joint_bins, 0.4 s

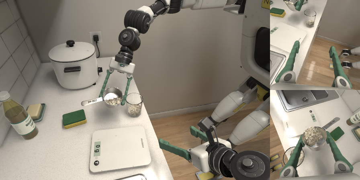R joints 105 9 -99 53 -39 6 -117, 790 9 1044, 40 51 -76, 91 -33 26, 76. L joints 109 53 -120 91 -15 31 62, 592 225 1018, 14 -79 -60, -98 -18 0, 116. Torso joints 531. Camera 814 473 1471, -19 -75 -64, -97 23 2

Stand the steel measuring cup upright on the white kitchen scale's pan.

112 121 142 152 138 59 181 112 131 141 126 133 123 133 120 239 128
